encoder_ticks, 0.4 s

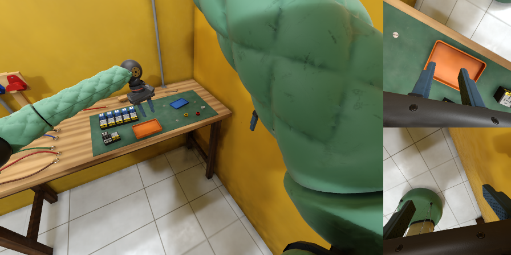R joints 131 -18 136 128 -110 -45 -86, 555 -458 155, 0 0 -100, 0 -100 0, 110. L joints 75 26 -74 89 85 -94 87, 823 8 121, -11 -16 -98, -45 89 -9, 38. Torso joints 638. Camera 146 -22 601, 71 -20 -67, -27 -96 0
3543,1840,3596,3509,801,1532,1073,110,2899,2347,1211,3065,3020,978,3043,38,638

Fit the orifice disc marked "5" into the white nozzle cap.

3543,1841,3597,3509,802,1532,1072,110,2846,2270,1250,2968,3027,1074,3322,20,639
